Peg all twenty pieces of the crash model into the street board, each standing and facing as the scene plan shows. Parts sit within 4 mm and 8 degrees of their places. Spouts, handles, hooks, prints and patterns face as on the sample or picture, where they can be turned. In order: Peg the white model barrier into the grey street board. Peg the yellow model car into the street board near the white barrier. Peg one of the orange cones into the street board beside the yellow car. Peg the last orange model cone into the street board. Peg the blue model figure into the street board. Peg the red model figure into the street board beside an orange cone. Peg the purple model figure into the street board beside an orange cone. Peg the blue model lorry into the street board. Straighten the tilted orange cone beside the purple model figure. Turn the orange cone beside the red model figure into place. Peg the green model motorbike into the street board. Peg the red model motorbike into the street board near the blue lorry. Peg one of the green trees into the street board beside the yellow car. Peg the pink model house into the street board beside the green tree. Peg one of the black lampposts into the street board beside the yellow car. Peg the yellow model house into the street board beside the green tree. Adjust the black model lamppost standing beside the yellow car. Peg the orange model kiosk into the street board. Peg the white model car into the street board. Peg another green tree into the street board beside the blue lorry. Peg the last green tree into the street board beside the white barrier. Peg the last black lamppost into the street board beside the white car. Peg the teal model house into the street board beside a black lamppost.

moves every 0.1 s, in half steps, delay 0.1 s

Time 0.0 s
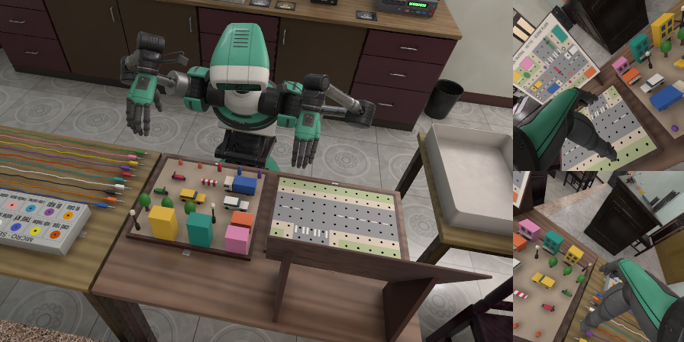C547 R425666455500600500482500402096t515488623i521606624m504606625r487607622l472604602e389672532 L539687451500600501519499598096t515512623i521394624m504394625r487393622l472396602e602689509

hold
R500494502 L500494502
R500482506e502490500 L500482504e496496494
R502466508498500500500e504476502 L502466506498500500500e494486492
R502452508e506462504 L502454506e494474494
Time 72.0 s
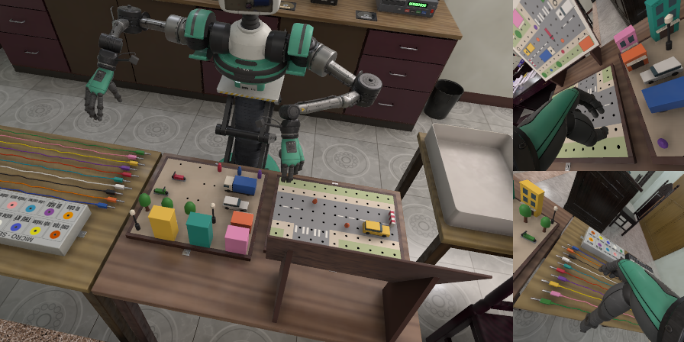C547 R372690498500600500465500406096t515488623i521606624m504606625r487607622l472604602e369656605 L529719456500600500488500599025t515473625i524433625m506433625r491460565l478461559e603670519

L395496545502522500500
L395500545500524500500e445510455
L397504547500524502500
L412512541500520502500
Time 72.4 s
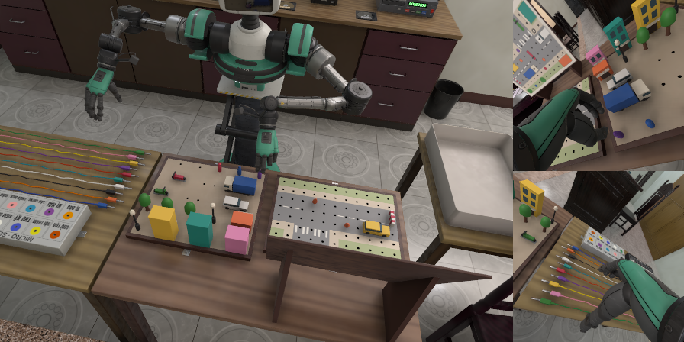C547 R372690498500600500465500406096t515488623i521606624m504606625r487607622l472604602e369656605 L508719465501600501504499600025t515473625i524433625m506433625r491460566l478461559e592674510

L428524533500516500500
L454532519500510500500
L474532510
L490526504500502502500
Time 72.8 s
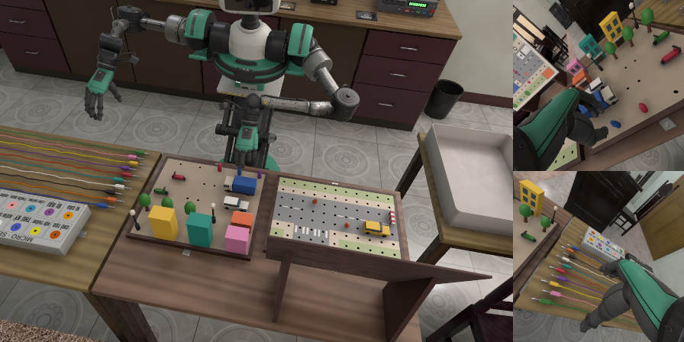C547 R372690498500600500465500406096t515488623i521606624m504606625r487607622l472604602e369656605 L492723472501600501516499599025t515473625i524433625m506433625r491460566l478461559e582677505

L498516502
hold
hold
L500500500
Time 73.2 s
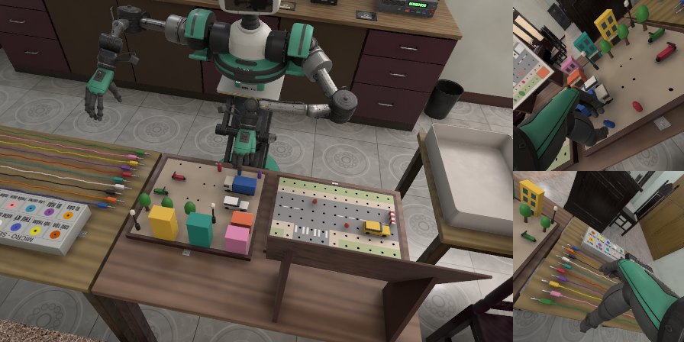C547 R372690498500600500465500406096t515488623i521606624m504606625r487607622l472604602e369656605 L491727473500600501517499599025t515473625i524433625m506433625r491460566l478461559e581679505

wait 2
L500506500
L500514500
L500526500
L500536500t500496500i500502500m500503500e498508502
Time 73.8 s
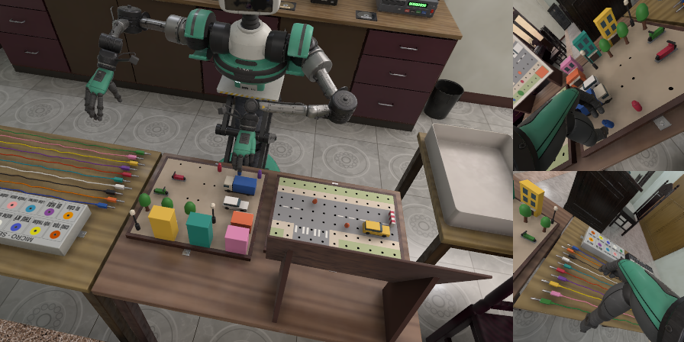C547 R372690498500600500465500407096t515488623i521606624m504606625r487607622l472604602e369656605 L491729473500600501517499599025t515473625i524433625m506433625r491460566l478461559e581680505

L500538500t500494500i500504500m500505500
L500528500500500500500i500504500
L500516502t500495500i500504500m500505500
Lt500495500i500504500m500505500
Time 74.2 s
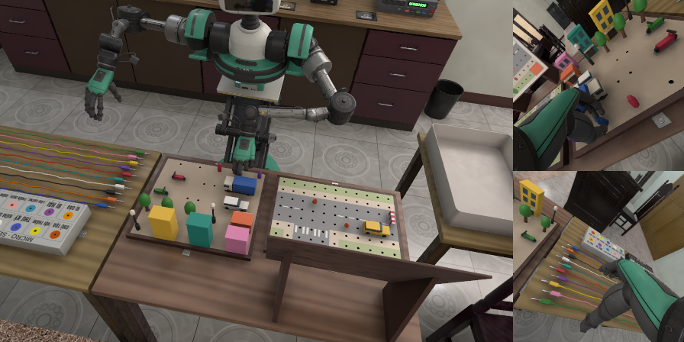C547 R372690498500600500465500406096t515488623i521606624m504606625r487607622l472604602e369656605 L491735473500600501517499599016t515468625i524437625m506438625r491460566l478461559e581682505

Lt500495500i500504500m500505500
Lt500499500i500505500m500501500
Lt500500499i500505500
Li500505500
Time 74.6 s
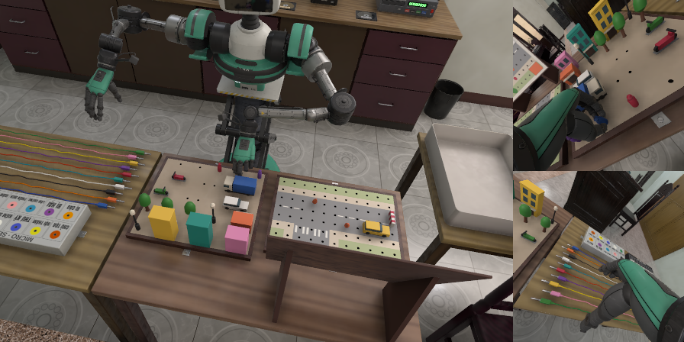C547 R372690498500600500465500406096t515488623i521606624m504606625r487607622l472604602e369656605 L491736473500600501517499599010t515466625i524441625m506441626r491460566l478461559e581682506

L500494500t500496499i500501500m500502499
L500488500t501489498i499502499m500504498r500500499l500500499
L500476500t501484496i499504498m500507497r500500497l501500497
L502466500t501484495i498506497
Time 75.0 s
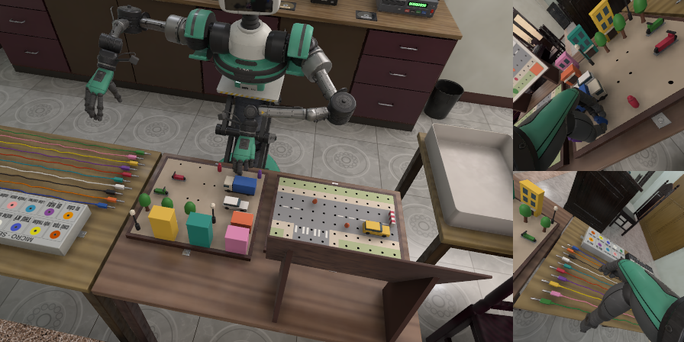C547 R372690498500600500465500406096t515488623i521606624m504606625r487607622l472604602e369656605 L491734473500600501517499599008t515465625i524443626m506441625r491460565l478461559e581682505

L510454498500502500500t501488496r499500497
L524444496500506500500i499506498r499500497l501500498
L554442493500516500500l500500498
L584448489500526500500r500500497l500500498e593454553
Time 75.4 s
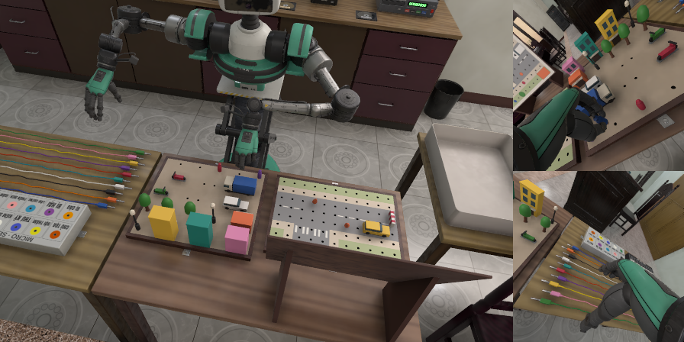C547 R372690498500600500465500406096t515488623i521606624m504606625r487607622l472604602e369656605 L494724472500600501520499598007t515464624i524443625m506441625r490460562l479461556e583678506

L604460485500532500500r500499497l500500498e605452575
L610472485500534500500m500507497l500499498e601458589
L612486485500534500500t501487496i498507498m500508497r500499497l500499498e589464597
L612494483500534500500t501485495i498507497m499509496l500499498
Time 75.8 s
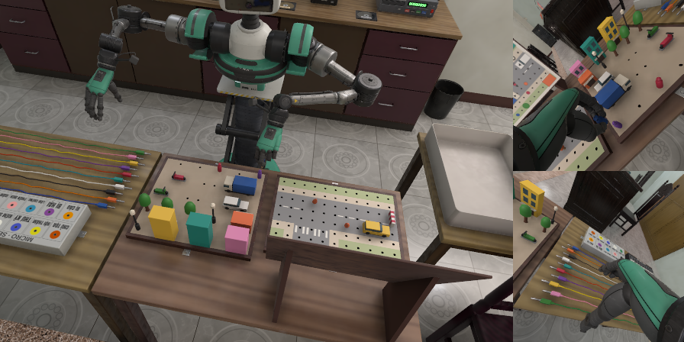C547 R372690498500600500465500406096t515488623i521606624m504606625r487607622l472604602e369656605 L515717469500600500541500591007t515464624i524443625m506441625r490459559l478460553e603670519

L612496481500536500500t501484494i498508497r500499498
L612498483500536500500l500499499
L612498483500536500500r500499499l500499499
L612498483500536500500
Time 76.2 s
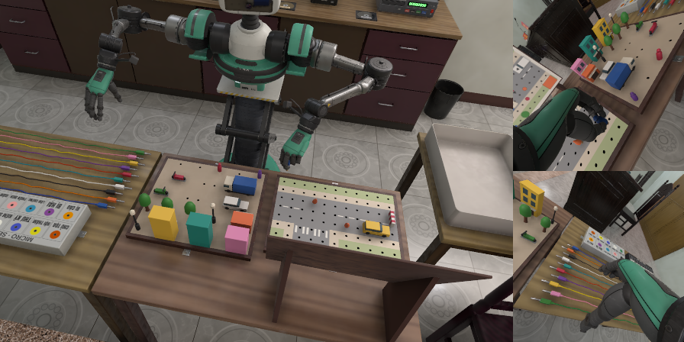C547 R372690498500600500465500406096t515488623i521606624m504606625r487607622l472604602e369656605 L538716466499600500562501579006t515464624i524443625m505441625r490458556l478459551e616663538

L612500483500536500500
L612500483500536500500
L612498483500536500500
L612498483500536500500
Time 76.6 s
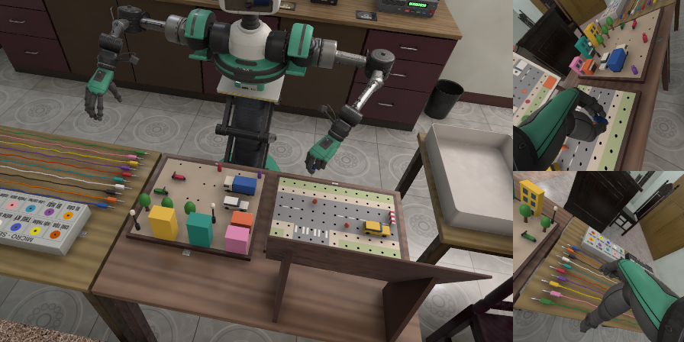C547 R372690498500600500465500406096t515488623i521606624m504606625r487607622l472604602e369656605 L558716462499600500577501564006t515464624i524443625m505441625r490458556l478458551e620660549

L610498483500536500500
L610500483500536500500
L610502483500536500500
L610506483500536500500
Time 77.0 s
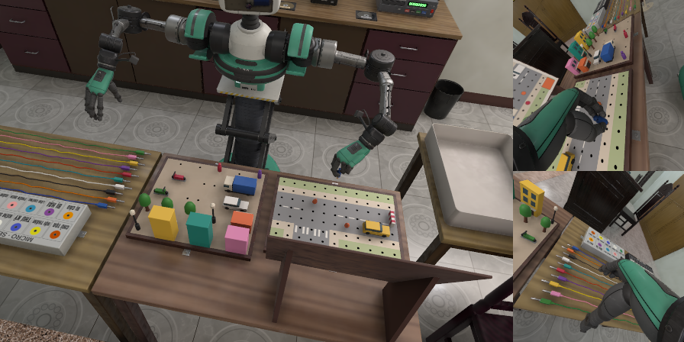C547 R372690498500600500465500406096t515488623i521606624m504606625r487607622l472604602e369656605 L584716458498600500591502541006t515464624i524443625m505441625r490458556l478458551e619660548

L610514481500536500500
L606526481500534500500e471516430
L586540485500528498500e467518434
L562548489498520498500
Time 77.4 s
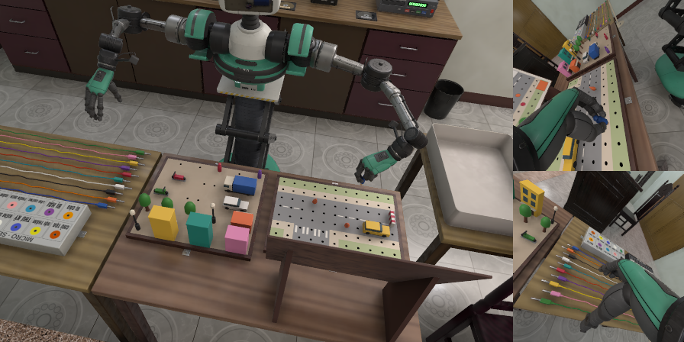C547 R372690498500600500465500407096t515488623i521606624m504606625r487607622l472604602e369656605 L606720454497600500598503518006t515464624i524443625m505441625r490458556l478458551e615664537

L534552496
L516544498500504498500
L504528498
L500516500
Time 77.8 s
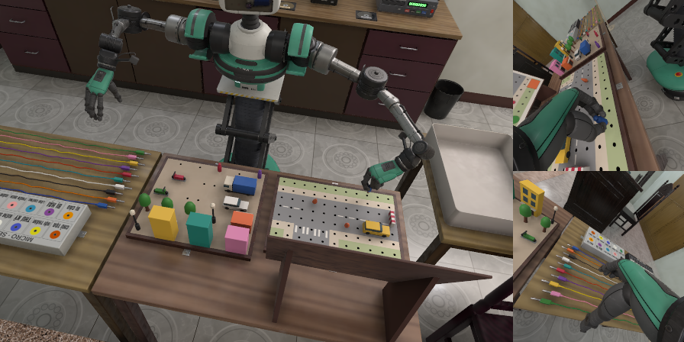C547 R372690498500600500465500406096t515488623i521606624m504606625r487607622l472604602e369656605 L613729454497600500599503511006t515464624i524443625m505441625r490458556l478458551e610668529

L500506500
hold
L500500500
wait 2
L502502502
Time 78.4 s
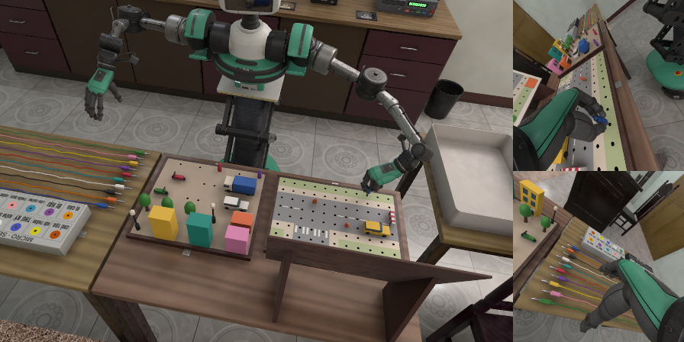C547 R372690498500600500465500406096t515488623i521606624m504606625r487607622l472604602e369656605 L613730453498600500599502511006t515464624i524443625m505441625r490458556l478458551e610668528

L504504502
L504504502
L500504502
L498504500
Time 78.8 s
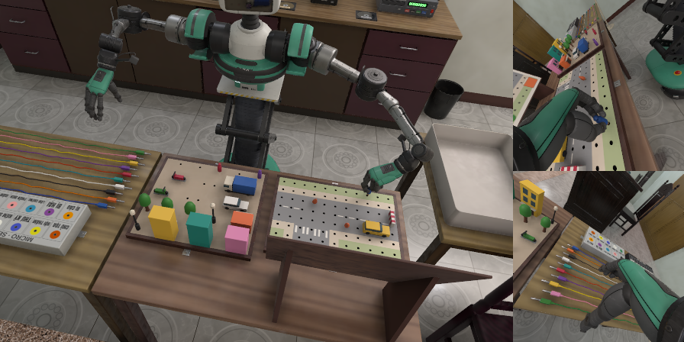C547 R372690498500600500465500406096t515488623i521606624m504606625r487607622l472604602e369656605 L613731454498600500599502511006t515464624i524443625m505441625r490458556l478458551e610669528

L500506500
L500508500
L500512500
hold
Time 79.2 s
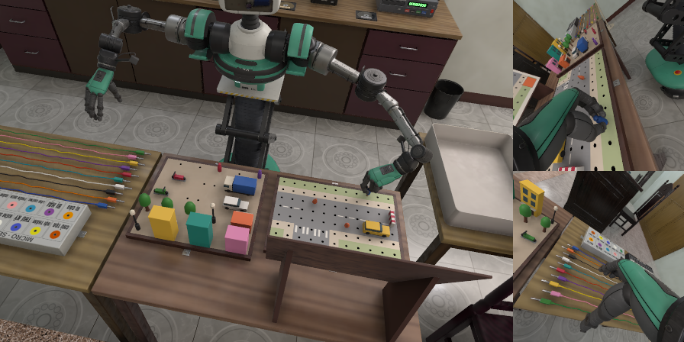C547 R372690498500600500465500406096t515488623i521606624m504606625r487607622l472604602e369656605 L613733454498600500599502511006t515464624i524443625m505441625r490458556l478458551e610669528

Lt501485495r500499500
hold
hold
hold
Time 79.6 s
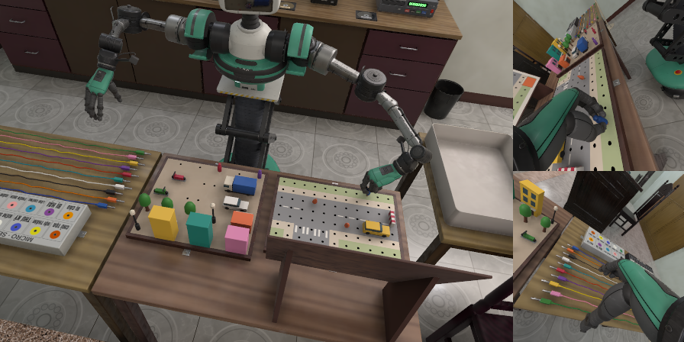C547 R372690498500600500465500406096t515488623i521606624m504606625r487607622l472604602e369656605 L613733454498600499599502511006t515464624i524443625m505442625r490457556l478458551e609669528

L502510500502500500500t502477491i497512495m500513494
L502514500504500500500t503470487i497516493m500516492
L502516500t504470486
L502514500
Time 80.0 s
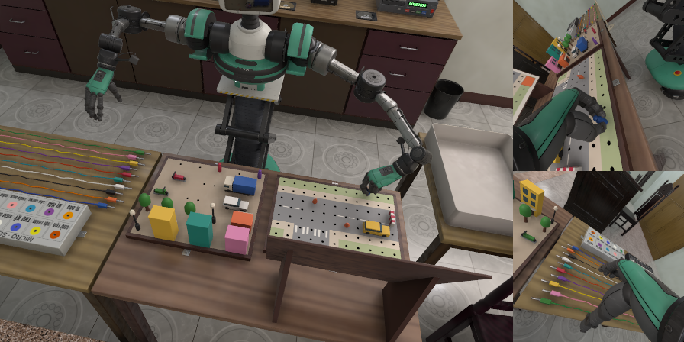C547 R372690498500600500465500407096t515488623i521606624m504606625r487607622l472604602e369656605 L613734454497600501599502511005t515464624i524444625m507442625r490457556l478458551e609670527

L502512502t504469486i496514494
L502508502
hold
hold
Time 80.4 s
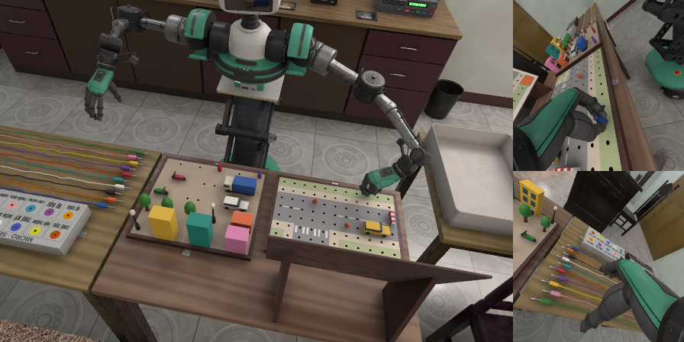C547 R372690498500600500465500407096t515488623i521606624m504606625r487607622l472604602e369656605 L613735453497600501599502511005t515463624i525445625m507441625r490457556l478458551e608671526

hold
L502506502
L500508502
L500510502t505470486m498517491
hold
L502508502
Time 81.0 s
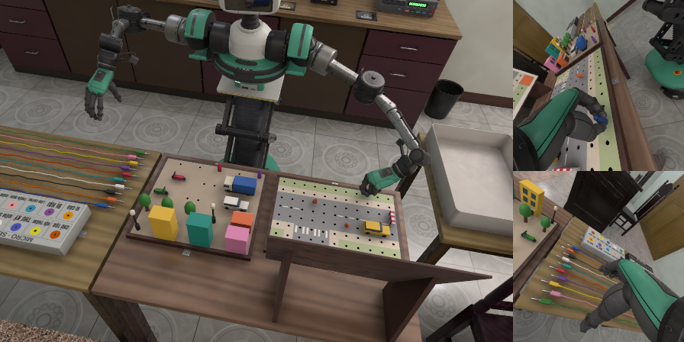C547 R372690498500600500465500406096t515488623i521606624m504606625r487607622l472604602e369656605 L613736453497600501599502511005t515464624i525445625m509441625r490457556l478458551e608671526

hold
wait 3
L502506502t503484494i497507497m497509496
L500504502t501500500i500501500m500501500
Lt500501500i500499500m500499500
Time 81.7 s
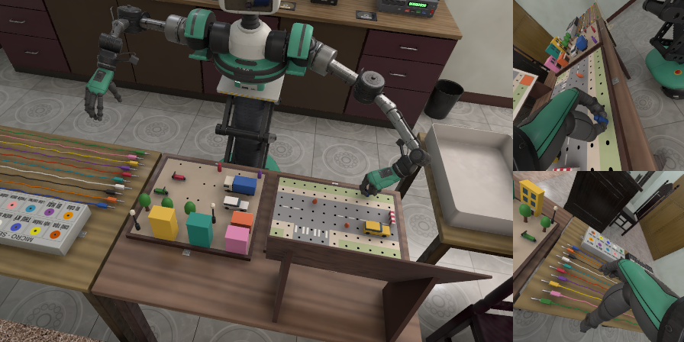C547 R372690498500600500465500406096t515488623i521606624m504606625r487607622l472604602e369656605 L613736453497600501599503511006t515464624i526445625m509441625r490457556l478458551e608671526

Lt500501500i500498500m501498500
L502502502t500501500i500497500m501497500
L502498502t500502500i500497500m501497500
L502484502t500507500i500491500m500493500r500502503l500501503
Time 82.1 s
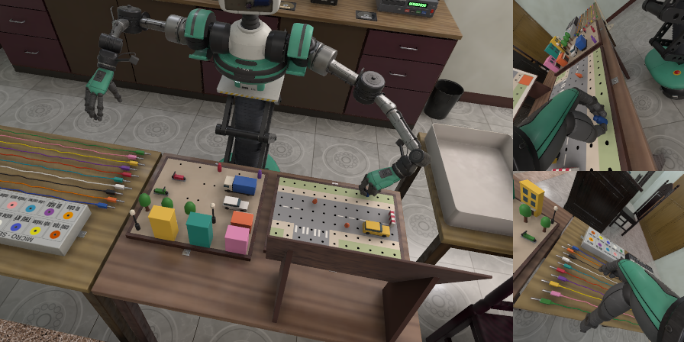C547 R372690498500600500465500406096t515488623i521606624m504606625r487607622l472604602e369656605 L613736454498600501599502511011t515467625i526443625m510438625r490457556l478458551e608671526

L498470502i499492500m498493499r500503504
L488450502500498500500t500504500m497497500r500502506l501502506
L474440504500492500500i498498501m497501500
L442446509500480498500t500501500i499498501m498501501r500500502l500500503
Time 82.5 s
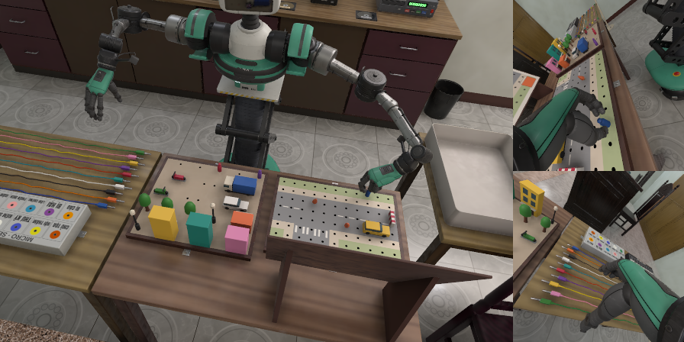C547 R372690498500600500465500406096t515488623i521606624m504606625r487607622l472604602e369656605 L612731454498600501599502511025t515473625i525435625m508432625r490460560l478460554e610669528

L412462515500472498500i499499500m499500500r500500502l500500502
L392480519500466500500r500500502l500500502
L386492519500464500500
L384498519500464500500r500500502
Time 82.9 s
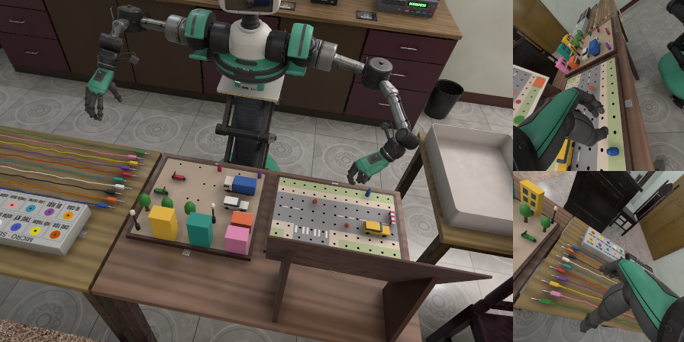C547 R372690498500600500465500406096t515488623i521606624m504606625r487607622l472604602e369656605 L597722456499600501596501528025t515473625i524433625m507433625r490460563l478460558e617663541

L386500517498464502500r500500502l501500501
L386500517498464502500
L386500519498462500500
L386498519500462500500
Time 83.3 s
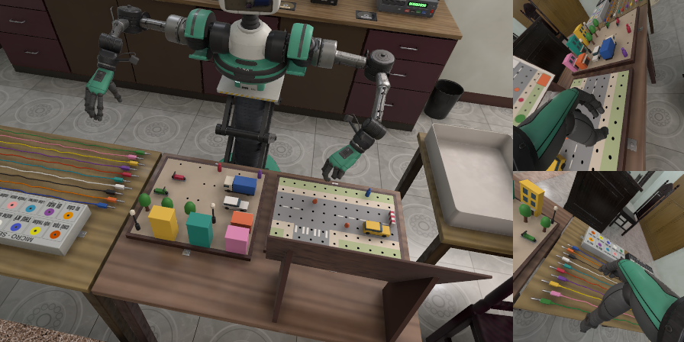C547 R372690498500600500465500406096t515488623i521606624m504606625r487607622l472604602e369656605 L573722460499600500586501552026t515474625i524433625m507432625r490460566l479461559e620660548

L388500517500464502500
L388500517500464502500
L388500517500462500500
L386498517500462500500e477520440
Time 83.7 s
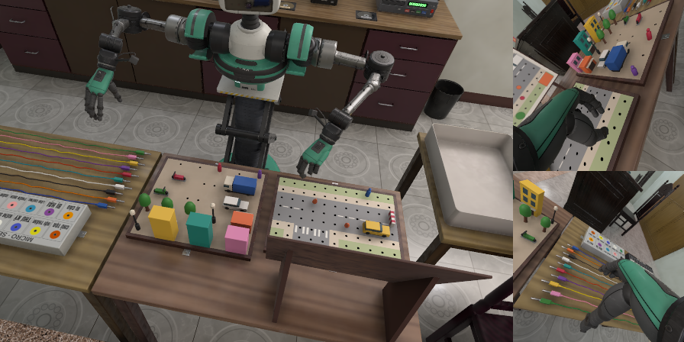C547 R372690498500600500465500406096t515488623i521606624m504606625r487607622l472604602e369656605 L550722464499600500570500571026t515474625i524433625m507432625r490460566l479461560e619662546

L386498517500462500500
L388496515498462500500
L388500517498462500500
L388498515498462502500
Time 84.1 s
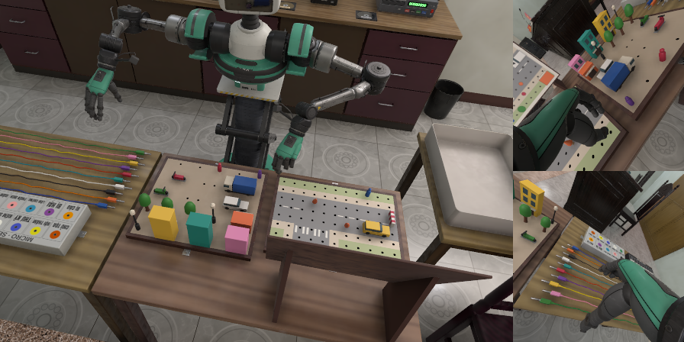C547 R372690498500600500465500407096t515488623i521606624m504606625r487607622l472604602e369656605 L527722468500600501550499587026t515474625i524433625m507432625r490460566l479461560e612667532

L388498515500464502500
L388498517500464500500e393534405
L386500519500464500500e377532413
L386502519500462500500e367526424
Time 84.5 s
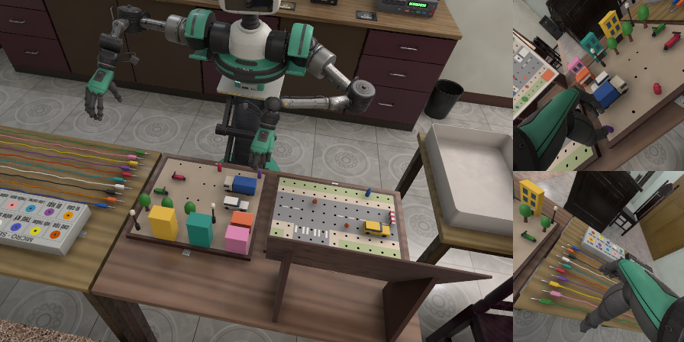C547 R372690498500600500465500407096t515488623i521606624m504606625r487607622l472604602e369656605 L507722470500600500529500596026t515474625i524433625m507432625r490460566l479461560e595675512

L388504519502464500500e363524440
L400506517500468500500e373520457
L416510515500474500500e392518475
L438514511500482500500
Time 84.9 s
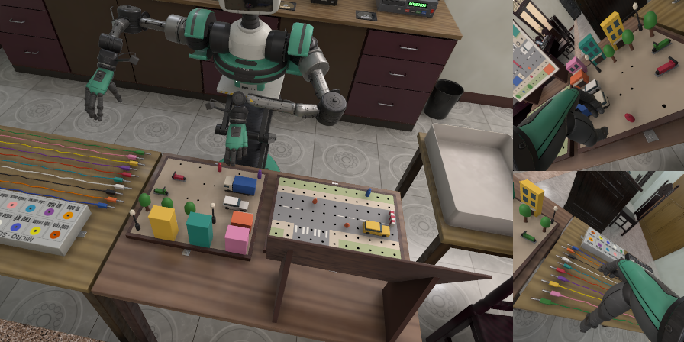C547 R372690498500600500465500407096t515488623i521606624m504606625r487607622l472604602e369656605 L482723474500600501501499600026t515474625i524433625m507432625r490460566l479461560e567680500

L458516506500488500500
L480518504500492500500
L494512502
L500506500
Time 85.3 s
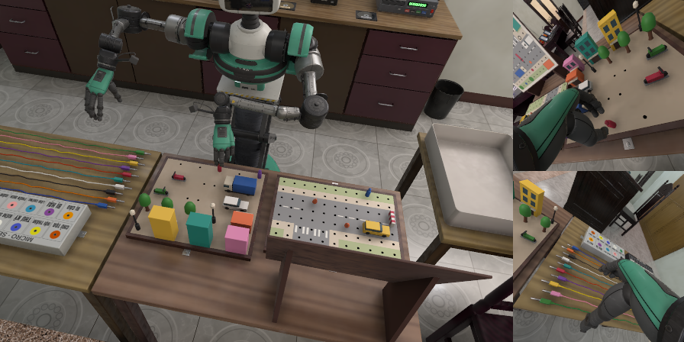C547 R372690498500600500465500407096t515488623i521606624m504606625r487607622l472604602e369656605 L472726476501600501491499600026t515474625i524433625m507432625r490460566l479461560e555682498

hold
hold
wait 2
L500506500
L500514498
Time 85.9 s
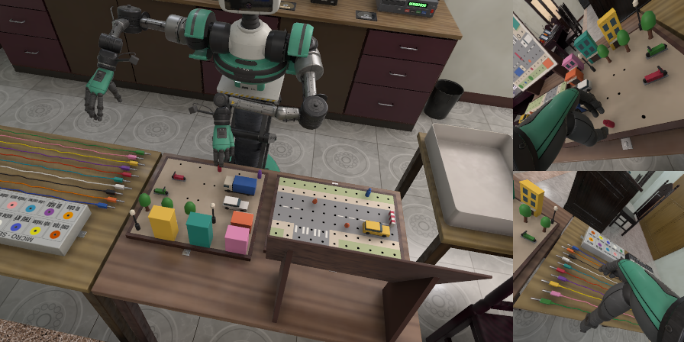C547 R372690498500600500465500406096t515488623i521606624m504606625r487607622l472604602e369656605 L472727476501600501490499600026t515474625i524433625m507432625r490460566l479461560e555683498

L502526498
L502536500t500496500i500502500m500503500
L500536502t500494500i500504500m500505500
L500528500500502502500m500505500
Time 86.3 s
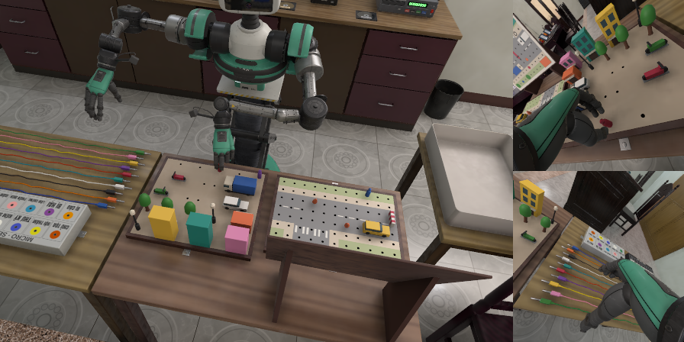C547 R372690498500600500465500406096t515488623i521606624m504606625r487607622l472604602e369656605 L472732476501600501490499600025t515473625i524433625m507433625r490460566l479461560e555685499

L500514500t500494500i500504500m500505500
L502506500500500500500t500495500i500504500m500505500
L500500500t500495500i500504500m500505500
Lt500499500i500504501m500506500
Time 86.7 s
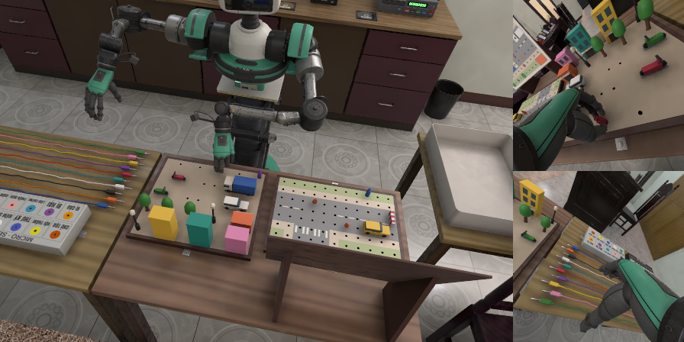C547 R372690498500600500465500406096t515488623i521606624m504606625r487607622l472604602e369656605 L472736476500600501491499600014t515467625i524438625m507438625r490460566l479461560e556687500

Li500504500m500500499
Li500505500
Li500507499
L500498500t500493498i499503499m500505499
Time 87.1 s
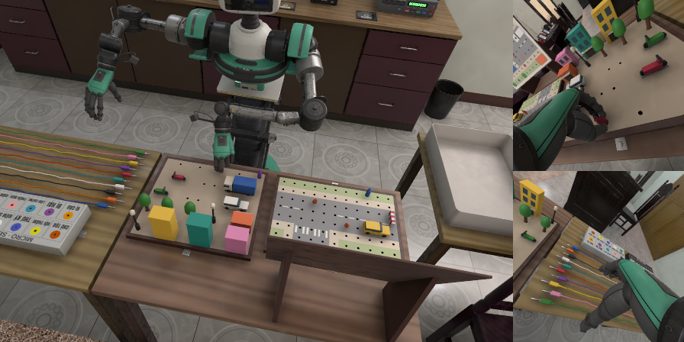C547 R372690498500600500465500406096t515488623i521606624m504606625r487607622l472604602e369656605 L472736476500600501491499600010t515467625i524442626m507441626r490460566l479461560e555687500

L500494500t501486496i499504498m499507498r500500498l500500498
L500488500t502487496m499506499r500500497
L500478500t502486496i499505498l501500497e500486494
L502466500m500506498r500500497
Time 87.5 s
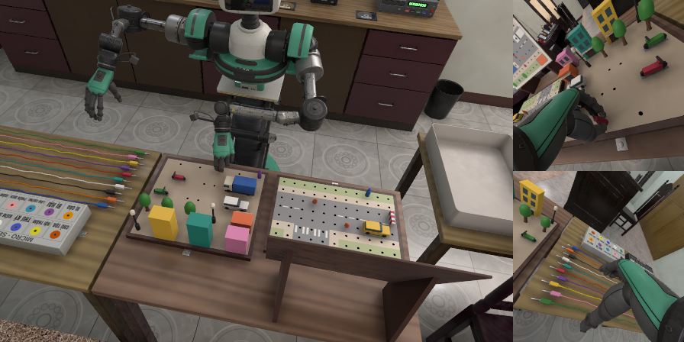C547 R372690498500600500465500406096t515488623i521606624m504606625r487607622l472604602e369656605 L472735476500600501491499600008t515465625i524443626m506442625r490460564l479461558e555686500

L510454498500498500500i498506498m500507497r500500497l501500498
L524444496500492500500l500500498
L554444489500484500500r500500497l500500498
L582450481500476500500e556478503
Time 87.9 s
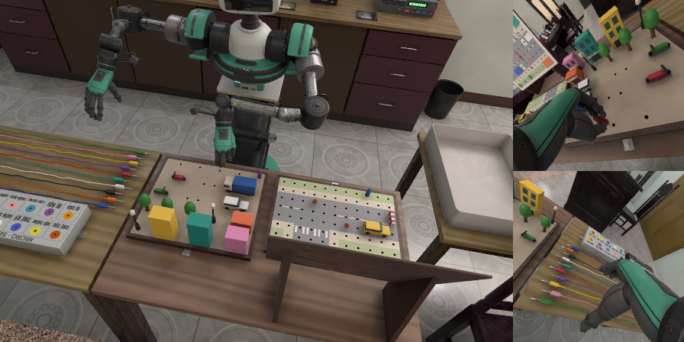C547 R372690498500600500465500406096t515488623i521606624m504606625r487607622l472604602e369656605 L473728475500600501490499599007t515465625i524443626m506442626r491460561l480461556e557683499

L602466473500470500500t502486495i499508497m500508496r500500497l500500498e570480509
L608480473500466500500t502484495m500509496l500499498e574488517
L612492473500466498500t502483494i498509497r499499498l500499498e574494523
L610498473500466498500i498508497m499509496e572494527
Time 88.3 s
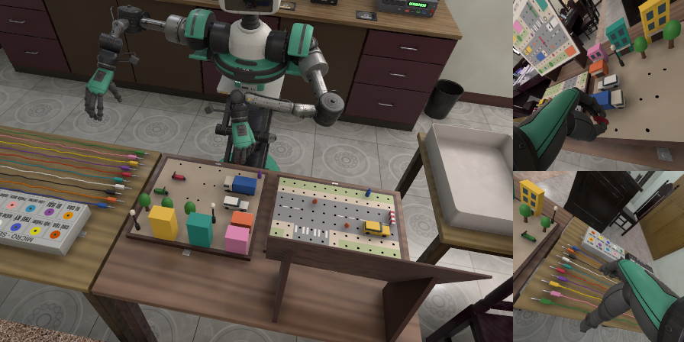C547 R372690498500600500465500406096t515488623i521606624m504606625r487607622l472604602e369656605 L493718470500600500469500595007t515465625i524444625m507442625r491460558l479460553e570679500

L610502473500466498500l500499499e570494531
L610502471500466498500r500499499l500499499e568492533
L610504471500468498500e564490535
L610506471500468498500e560490537
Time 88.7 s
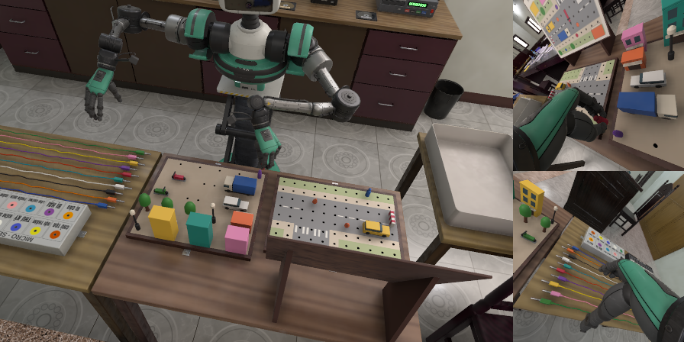C547 R372690498500600500465500406096t515488623i521606624m504606625r487607622l472604602e369656605 L513718465500600500450500587007t515465625i524444625m506442625r490459557l478459552e585678506

L610504473498466498500r500498499e556488539
L610504473498466498500e550486537
L608504473500466500500
L608506473500466500500
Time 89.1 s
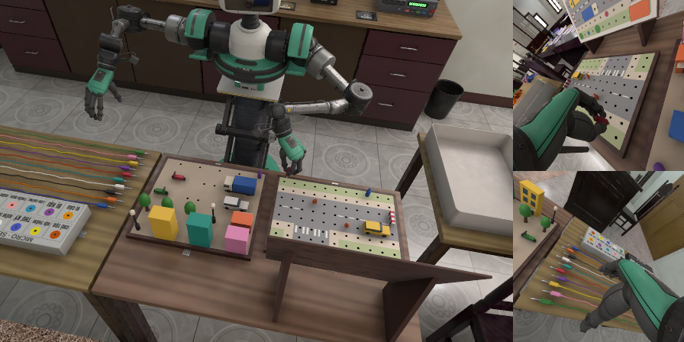C547 R372690498500600500465500406096t515488623i521606624m504606625r487607622l472604602e369656605 L538720459501600500429501571006t515464625i524444625m506442625r490457556l478458551e596675514

L608512473500468498500
L606516473498468498500
L592524477500472498500
L574530481500478498500
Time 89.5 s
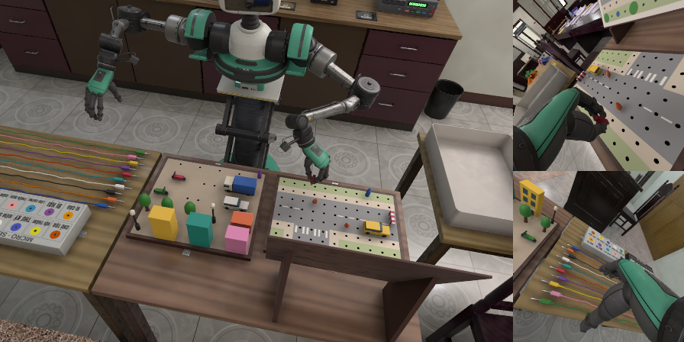C547 R372690498500600500465500406096t515488623i521606624m504606625r487607622l472604602e369656605 L558721454501600500416501555006t515464625i524444625m506442625r490457556l478458551e604674521

L546536487500486498500
L526534494498492500500e502500504
L508526498
L504514500
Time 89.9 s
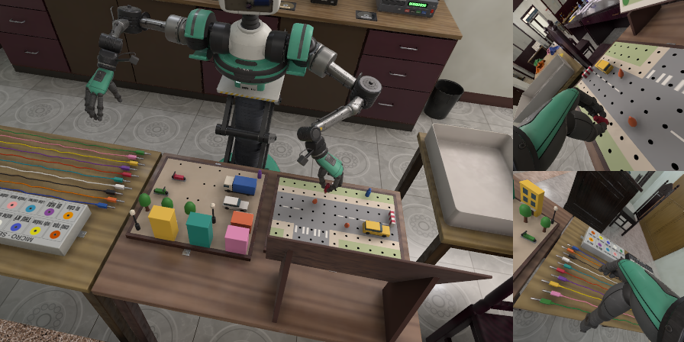C547 R372690498500600500465500407096t515488623i521606624m504606625r487607622l472604602e369656605 L571729450502600500409502542006t515464625i524444625m506442625r490457556l478458551e605674523

L500508500t502484495m500510495
L500502500
hold
hold
